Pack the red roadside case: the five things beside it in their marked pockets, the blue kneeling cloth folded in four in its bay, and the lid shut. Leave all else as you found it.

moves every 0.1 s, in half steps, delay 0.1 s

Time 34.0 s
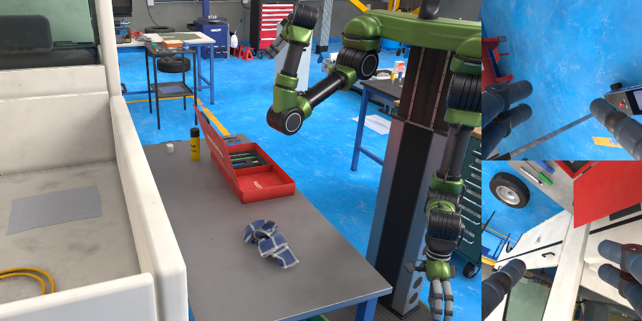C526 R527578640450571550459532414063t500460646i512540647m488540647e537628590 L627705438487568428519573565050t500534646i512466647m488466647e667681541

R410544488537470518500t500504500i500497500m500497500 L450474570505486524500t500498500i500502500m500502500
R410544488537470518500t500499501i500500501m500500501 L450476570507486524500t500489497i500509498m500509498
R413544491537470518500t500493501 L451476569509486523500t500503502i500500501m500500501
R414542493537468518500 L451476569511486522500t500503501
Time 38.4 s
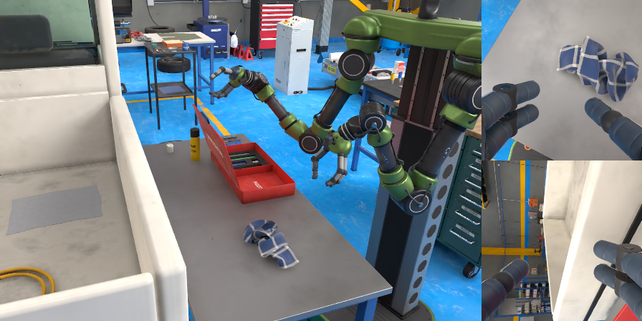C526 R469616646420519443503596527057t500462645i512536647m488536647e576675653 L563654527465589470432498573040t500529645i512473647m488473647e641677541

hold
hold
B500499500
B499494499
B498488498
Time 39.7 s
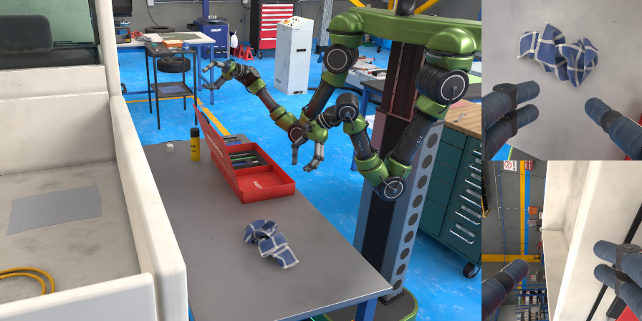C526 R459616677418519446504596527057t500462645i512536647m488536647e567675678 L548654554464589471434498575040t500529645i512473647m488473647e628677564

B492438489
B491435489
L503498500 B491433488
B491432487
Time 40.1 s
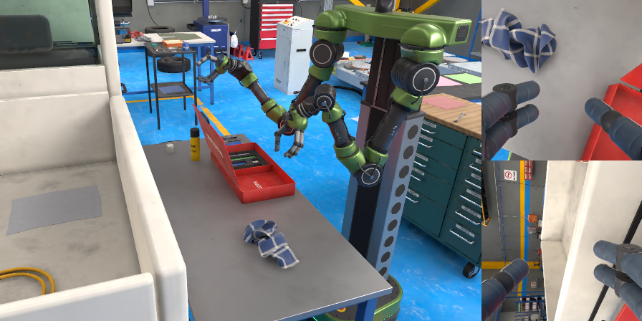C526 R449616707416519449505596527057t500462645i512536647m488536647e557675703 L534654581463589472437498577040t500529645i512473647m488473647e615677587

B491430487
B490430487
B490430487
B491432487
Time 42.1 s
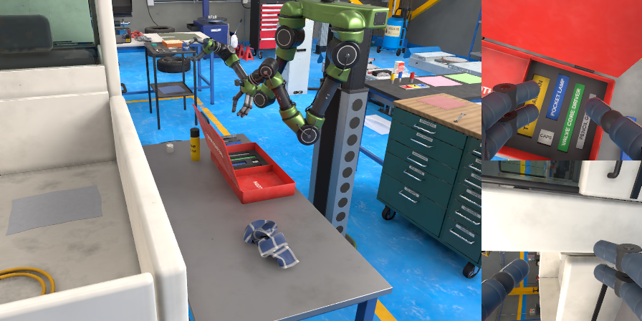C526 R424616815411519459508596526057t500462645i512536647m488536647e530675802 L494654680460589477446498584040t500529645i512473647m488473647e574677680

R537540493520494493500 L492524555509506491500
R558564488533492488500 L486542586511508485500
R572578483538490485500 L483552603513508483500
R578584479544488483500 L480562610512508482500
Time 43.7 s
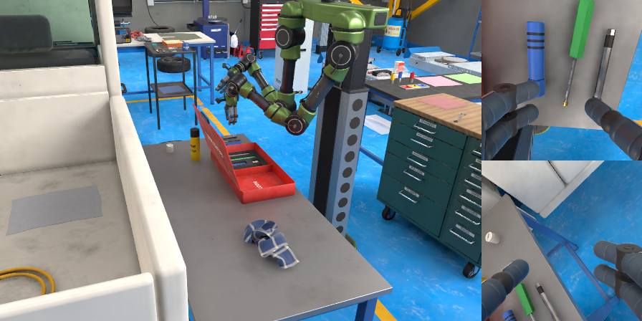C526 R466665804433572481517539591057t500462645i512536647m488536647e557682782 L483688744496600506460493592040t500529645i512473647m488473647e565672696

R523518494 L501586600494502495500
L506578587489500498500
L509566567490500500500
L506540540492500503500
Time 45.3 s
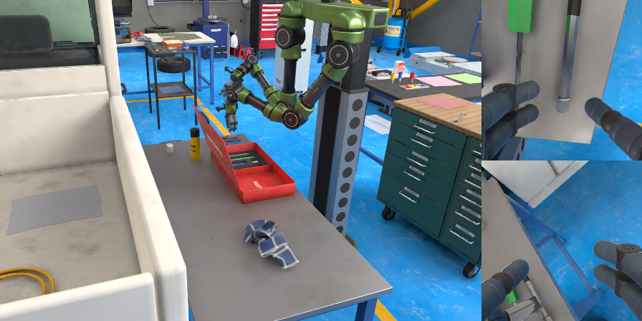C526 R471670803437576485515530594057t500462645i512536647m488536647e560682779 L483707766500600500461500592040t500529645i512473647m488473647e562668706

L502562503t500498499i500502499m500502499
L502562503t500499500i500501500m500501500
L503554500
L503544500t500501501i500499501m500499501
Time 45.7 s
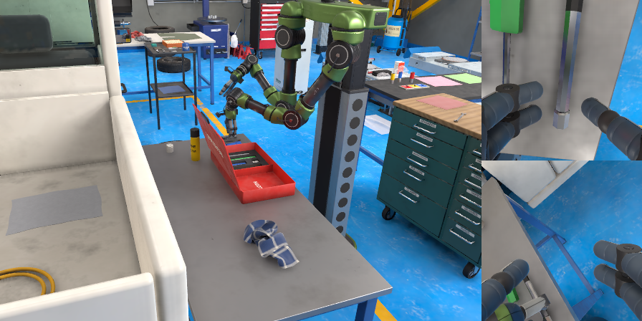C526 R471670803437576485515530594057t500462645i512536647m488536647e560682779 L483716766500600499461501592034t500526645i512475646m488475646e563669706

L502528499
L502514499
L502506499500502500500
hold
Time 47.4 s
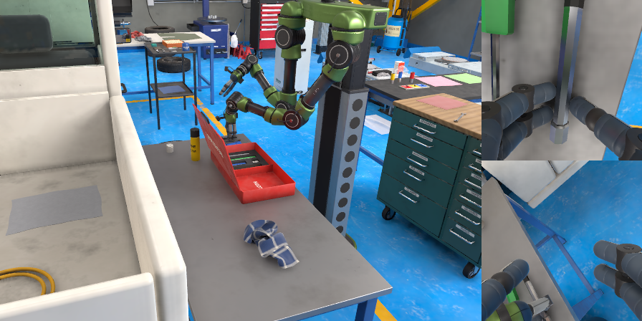C526 R471670803437576485515530594057t500462645i512536647m488536647e560682779 L483720767500600500462500593011t500515646i512487647m488486647e563669705

L502500499t500497499i500503499m500502499
Lt500493497i500505497m500504497
Lt500489496i500507497m500505497
L503498500t500490496
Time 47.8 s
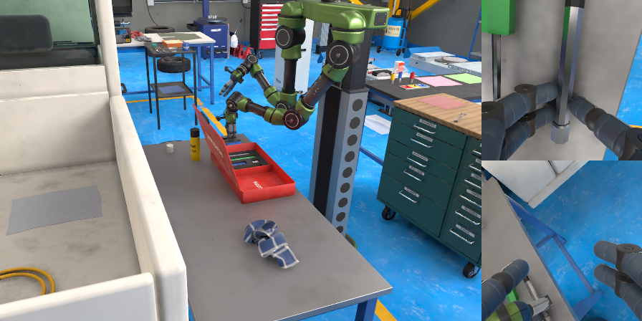C526 R471670803437576485515530594057t500462645i512536647m488536647e560682779 L483720766500600500462500593010t500515646i512488647m488488647e563669705

Lm500506498
Lt500492497
hold
hold
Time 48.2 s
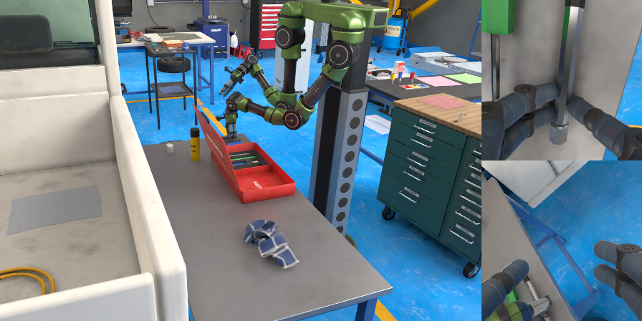C526 R471670803437576485515530594057t500462645i512536647m488536647e560682779 L483720767500600500462500593008t500513645i512488647m488488647e563669706

L502480499
L502460496503500500500
L504432482510500500500
L508416463517500500500
L516420430524502500500
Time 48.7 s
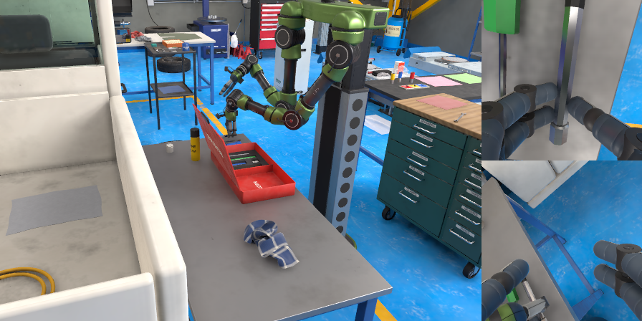C526 R471670803437576485515530594057t500462645i512536647m488536647e560682779 L483715766500600501462499593009t500513645i512488647m488488647e563669705

L527432400530504501500
L536452378531504502500
L542468369530502503500
L545478364526500506500
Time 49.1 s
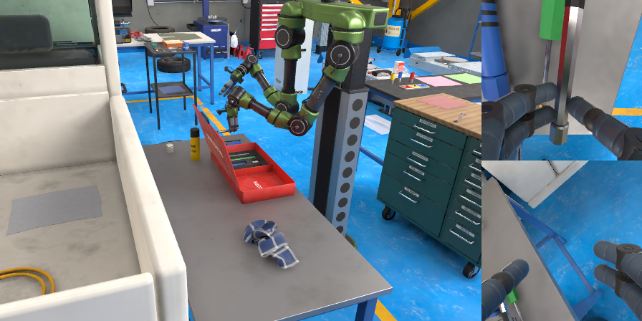C526 R471670803437576485515530594057t500462645i512536647m488536647e560682779 L485705756500599514463487592009t500513645i512488647m488488647e570674695

L545484364525498507500
L547484363523498508500
L547486363523496508500
L547494366525496504500
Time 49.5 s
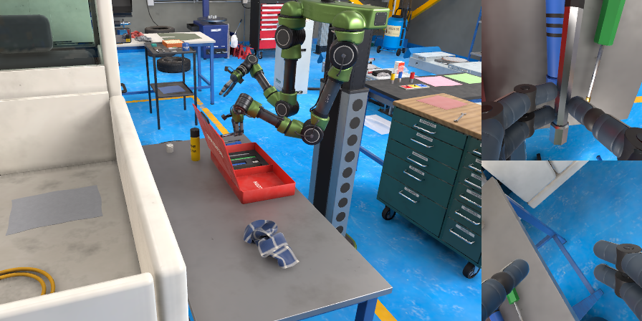C526 R471670803437576485515530594057t500462645i512536647m488536647e560682779 L493700732496595530464470588008t500513645i512488647m488488647e582679685

L542508374527496503500
L534530400523496498500
L523544429519498496500
L514538461514498495500
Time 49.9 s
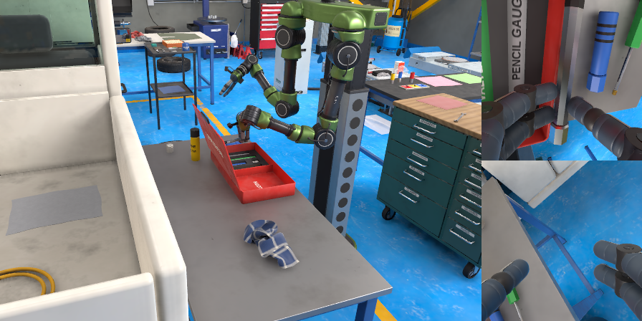C526 R471670803437576485515530594057t500462645i512536647m488536647e560682779 L499701712492590543463457582008t500513645i512488647m488488647e593681680

hold
L504508492502500499500
hold
hold
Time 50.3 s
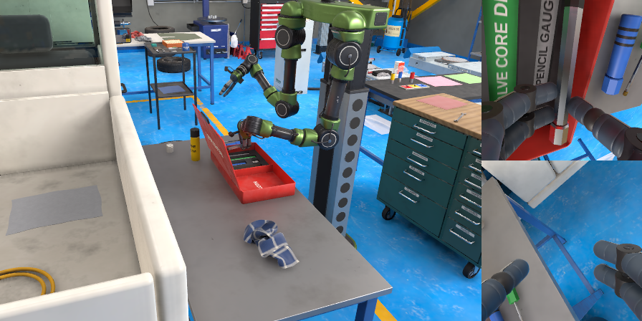C526 R471670803437576485515530594057t500462645i512536647m488536647e560682779 L501705707494587549461453579008t500513645i512488647m488488647e595681679

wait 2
L501498502
hold
L500498503
hold
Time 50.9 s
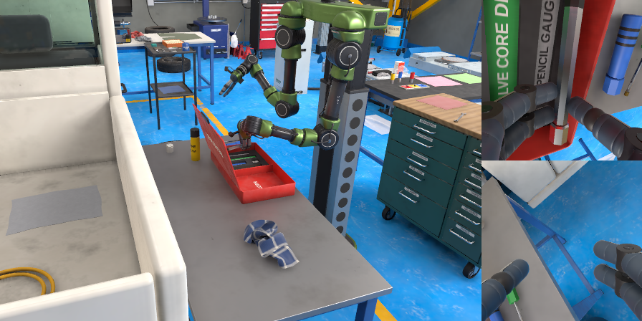C526 R471670803437576485515530594057t500462645i512536647m488536647e560682779 L501706707494587548461453580008t500513645i512488647m488488647e595681679

hold
L502500499
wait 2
L503520500
L501538502i500508496m500507497
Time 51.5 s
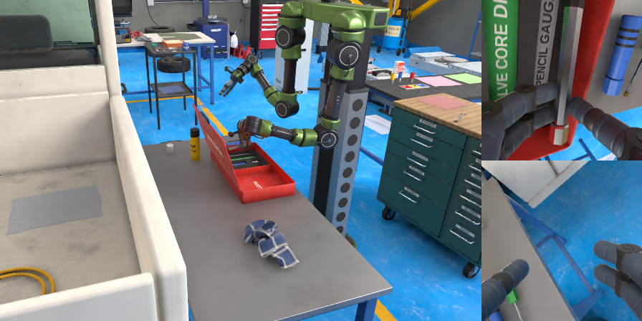C526 R471670803437576485515530594057t500462645i512536647m488536647e560682779 L500706707494587548461453580008t500513645i512488647m488488647e594681679

L501548502
L499542498
L495526496
L492512496
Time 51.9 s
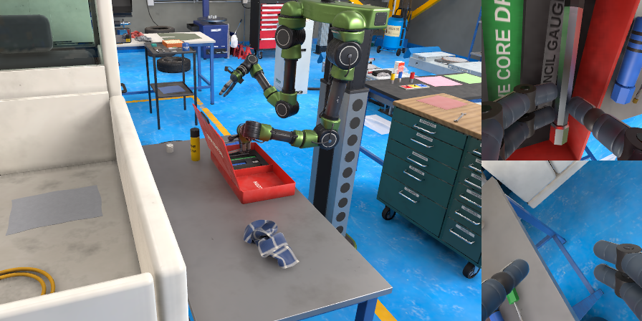C526 R471670803437576485515530594057t500462645i512536647m488536647e560682779 L500712707494587548461453580008t500513645i512488646m488488646e595681679

hold
hold
hold
Lt500494498i500506498m500505498
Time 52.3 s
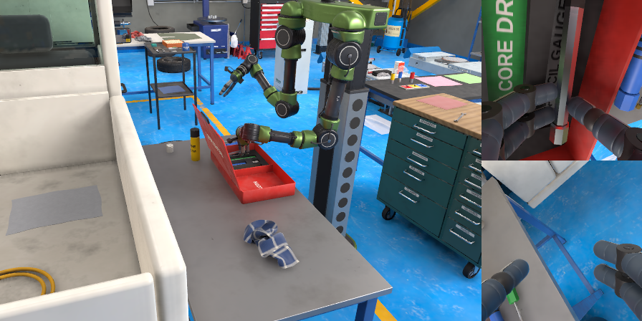C526 R471670803437576485515530594057t500462645i512536647m488536647e560682779 L499714707494587548461453580008t500513645i512488646m488488646e594681679

Lt500498499i500502499m500502499
Lt500501500i500499500m500499500
Lt500502500i500498500m500498500
Lt500503500i500497500m500497500
L502498499t500504500i500496500m500496500
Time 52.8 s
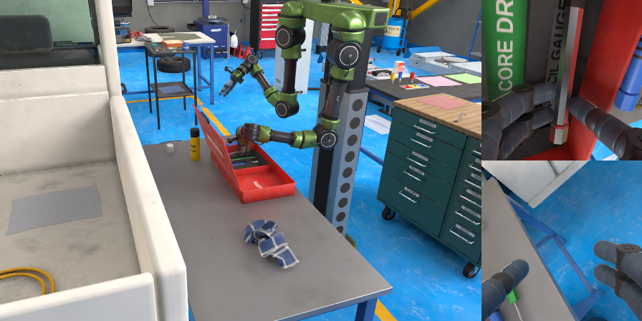C526 R471670803437576485515530594057t500462645i512536647m488536647e560682779 L499714707494587548461453580012t500515645i512486646m488486647e594681679

Lt500512500i500488500m500488500
Li500487500m500488500
Li500486500
Lt500504500i500487501
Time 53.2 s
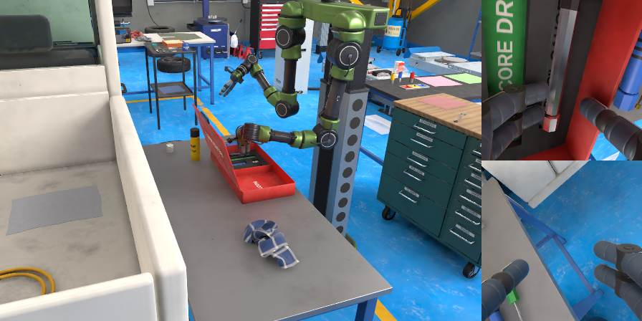C526 R471670803437576485515530594057t500462645i512536647m488536647e560682779 L499713707494587548461453580029t500525645i512480645m488476646e594681679

Li500488502
Lt500504501i500488502m500497501
Lt500505501i500488503
Li500487503
L502500499t500506501i500486503m500497500
L502488496i500486503
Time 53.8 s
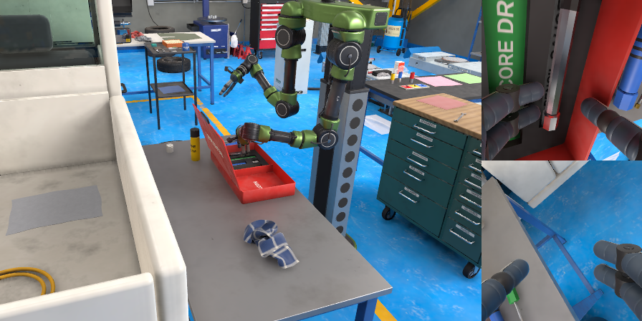C526 R471670803437576485515530594057t500462645i512536647m488536647e560682779 L499713707494587548462453580033t500526645i512476645m488474647e594681679

L503470493t500507501i500485503m500497500
L503448488m500500501
L501430487498502501500m500501500
L490428500490502500500t500497499i500504499
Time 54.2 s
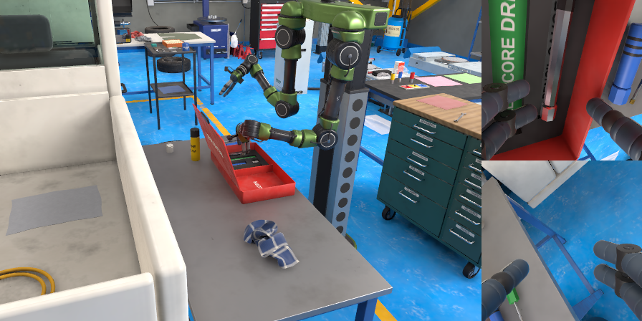C526 R471670803437576485515530594057t500462645i512536647m488536647e560682779 L499708705494587548461453580047t500531646i512463648m488471647e593681679

L471438521483502500500t500491498i500510498m500504499
L447456553477504499500t500497500i500506499m500501500
L427470580474506501500i500506499
L417482601474508501500t500502501i500504500
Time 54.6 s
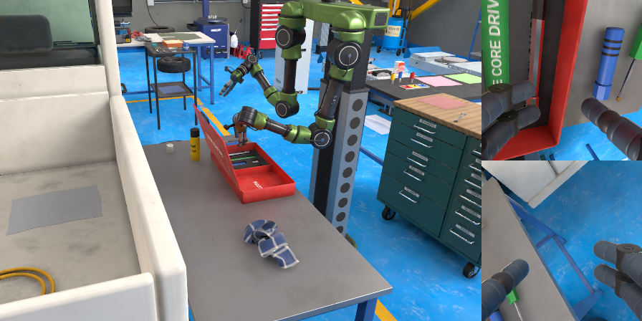C526 R471670803437576486515530594057t500462645i512536647m488536647e560682779 L494699709495591540463461584038t500527645i512469647m488474647e587680679

L415488612472508503500
L420494619472506503500
L426498620470504502500
L431510620466502500500
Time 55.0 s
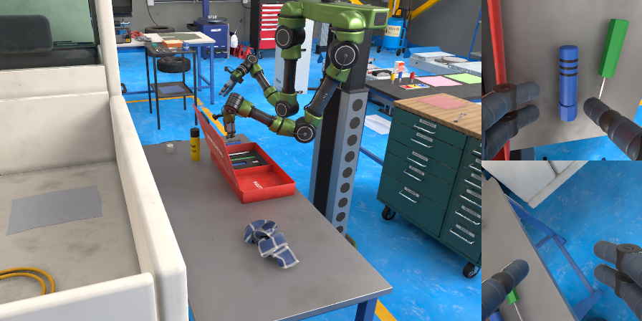C526 R471670803437576486515530594057t500462645i512536647m488536647e560682779 L480698726496597526467475591038t500528646i512473647m488473647e571676684

L438522616463500497500
L451536594467500494500
L466542566472500495500
L483534534482500496500
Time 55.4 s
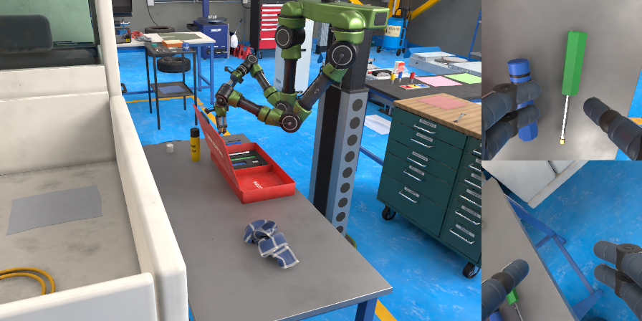C526 R471670803437576486515530594057t500462645i512536647m488536647e560682779 L470702744499600506467494594038t500528646i512473647m488473647e557668696

R503498498
L500506503
hold
hold
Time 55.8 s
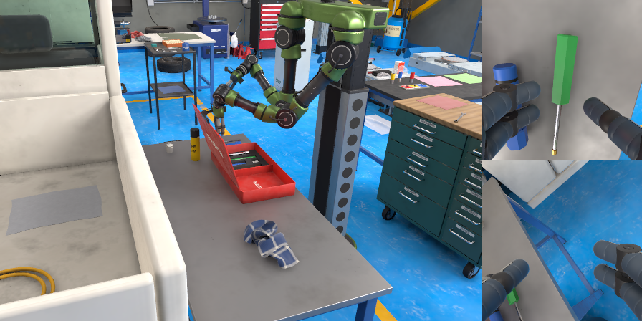C526 R471670803437576486515530594057t500462645i512536647m488536647e560682779 L468705746501600501467500594038t500528646i512473647m488473647e553665700

hold
L501524502
L501548502500502500500
L503566500
L503566500
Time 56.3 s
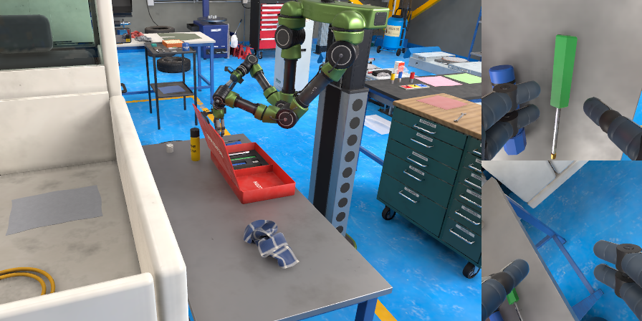C526 R471670803437576485515530594057t500462645i512536647m488536647e560682779 L468708747500600501467500594038t500528646i512473647m488473647e554665700

L503558500
L502546499
L502530499
hold
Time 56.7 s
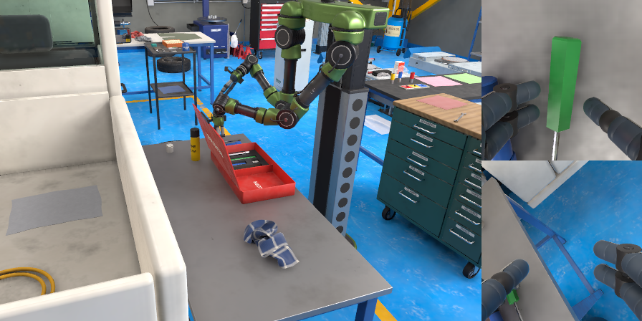C526 R471670803437576485515530594057t500462645i512536647m488536647e560682779 L468718747501600500468500595038t500528646i512473647m488473647e554665700

hold
hold
hold
Lt500495500i500505500m500505500
hold
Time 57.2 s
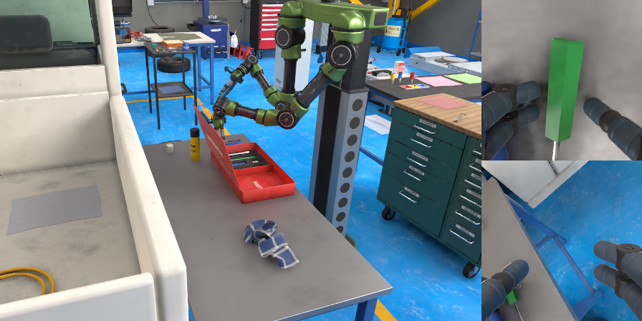C526 R471670803437576485515530594057t500462645i512536647m488536647e560682779 L468720747501600501468500595038t500528646i512473647m488473647e554665699

Lt500495500i500505500m500505500
Lt500495500i500505500m500505500
Lt500495500i500505500m500505500
Lt500495500i500505500m500505500
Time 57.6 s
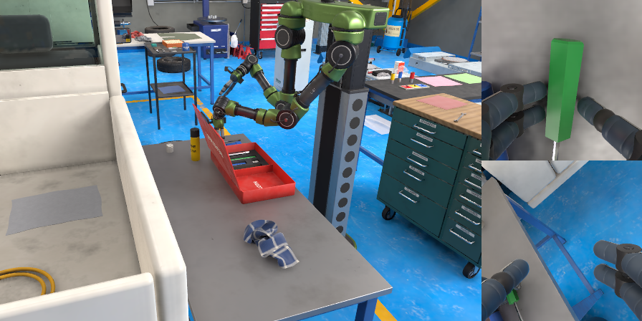C526 R471670803437576485515530594057t500462645i512536647m488536647e560682779 L468720747501600501468500595026t500522646i512479647m488479647e554666699

Lt500499500i500502500m500502500
Lt500495498i500503499m500503499
Lt500491497i500506498m500506498
Lt500488495i500508497m500509497
Lt500489496
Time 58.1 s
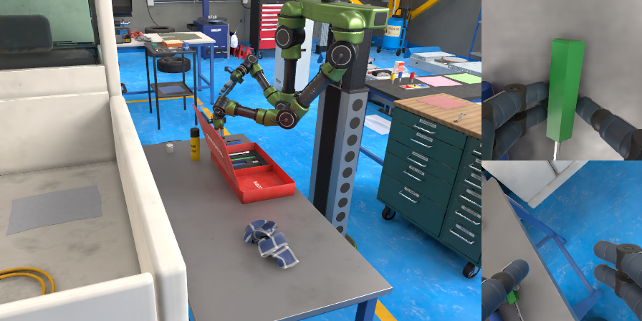C526 R471670803437576485515530594057t500462645i512536647m488536647e560682779 L468720747501600501468500595023t500520646i512481647m488481647e554666699

Lt500489496i500509497m500509497
Lm500510497
hold
hold
L503480498
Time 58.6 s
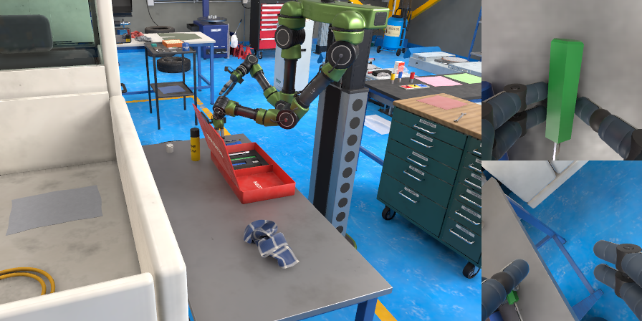C526 R471670803437576485515530594057t500462645i512536647m488536647e560682779 L468720747501600500468500595021t500519645i512481646m488481647e554666699

L503460498
L506434488501500502500
L513418473501500502500
L520416446502500503500
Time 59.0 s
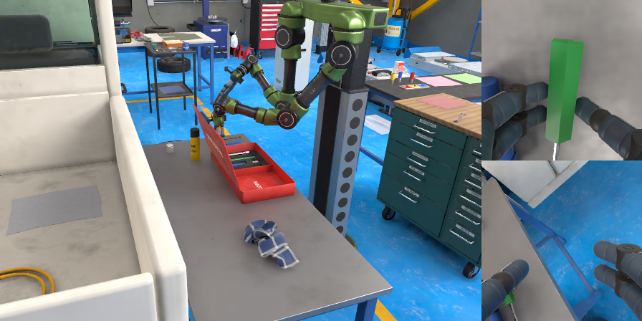C526 R471670803437576485515530594057t500462645i512536647m488536647e560682779 L468715747500600501468499595020t500519645i512481646m488482647e555666699

L528422419501500504500
L534442392
L537456380497498502500
L541474372494498502500
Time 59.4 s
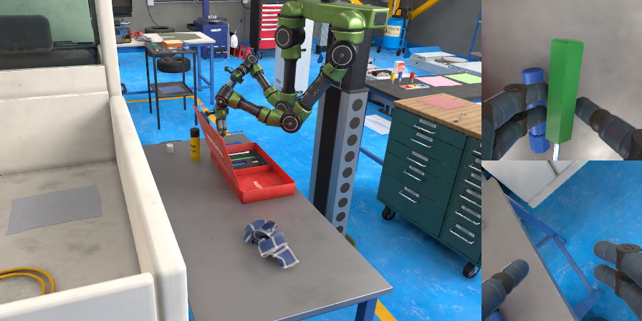C526 R471670803437576485515530594057t500462645i512536647m488536647e560682779 L471703736498600502468498595020t500519645i512481646m488482647e559669694

L543484371494498502500
L545494370495498503500
L547502370495498503500
L548516375496496505500
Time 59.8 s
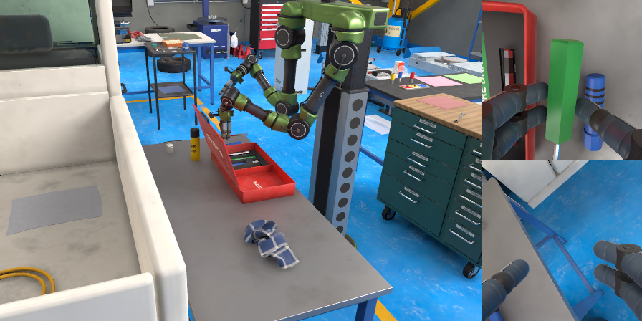C526 R471670803437576485515530594057t500462645i512536647m488536647e560682779 L477700715496600499466499594020t500519645i512481646m488482647e566674687

L547530383496496505500
L537544407498494504500
L528548436
L514536465500496503500
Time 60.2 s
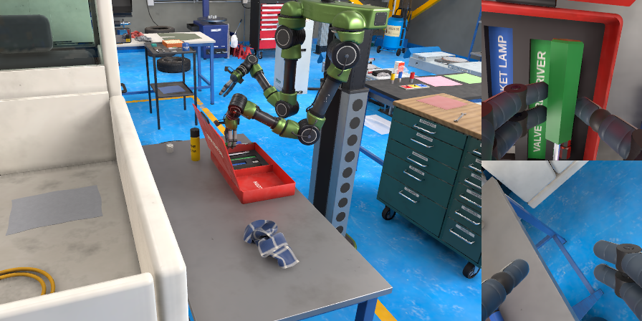C526 R471670803437576485515530594057t500462645i512536647m488536647e560682779 L484703696493600498464500593020t500519645i512481646m488482647e576677681

L508520484
hold
hold
hold
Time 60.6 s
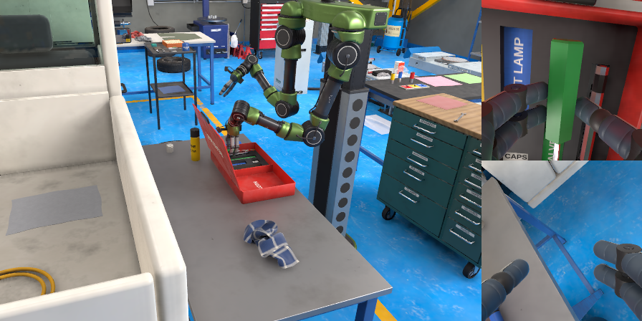C526 R471670803437576485515530594057t500462645i512536647m488536647e560682779 L486708692492600498463499593020t500519645i512481646m488482647e579678680

L504518499500502500500
L506536501500504500500
L506544501
L506538501
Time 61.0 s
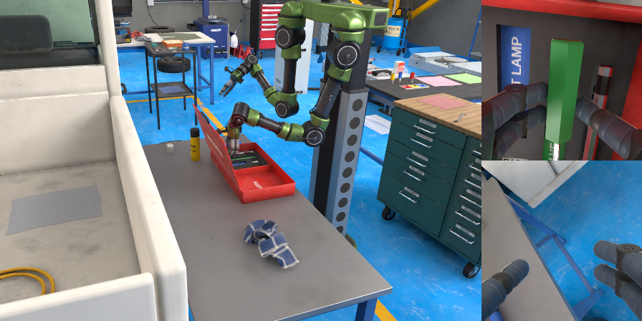C526 R471670803437576485515530594057t500462645i512536647m488536647e560682779 L486712692492600497464500593020t500519645i512481646m488482647e580679680

L508522501
L511510502
L510504503
hold
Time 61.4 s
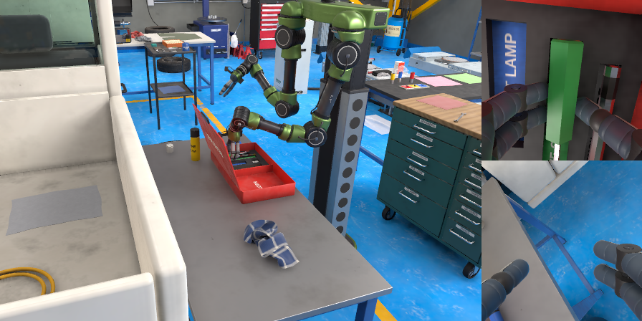C526 R471670803437576485515530594057t500462645i512536647m488536647e560682779 L487715692492600497465500593020t500519645i512481646m488482646e582679680

hold
hold
L502498499
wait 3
R481504477503498493500 L503500500t500494498i500505498m500505498
R461510452505496487500 L504502502t500499500i500501500m500501500
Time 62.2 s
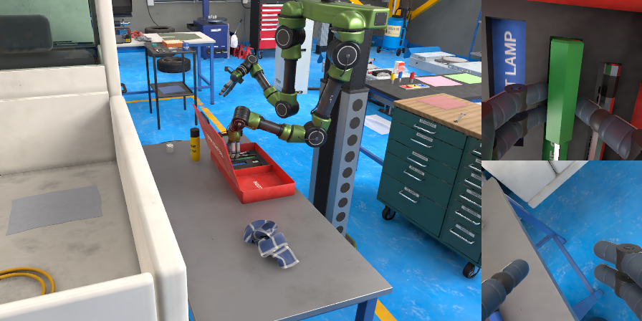C526 R471670803437576485515530594057t500462645i512536647m488536647e560682779 L487715692492600497464500593020t500519645i512481646m488482646e582679680

R436518421506492478500 Lt500501500i500499500m500499500
R425524401509488474500 L504498502t500502500i500497500m500498500
R418528389509486474500 L506484501t500503500i500496500m500496500
R417532384509482474500 L506466501t500506500i500494500m500492500
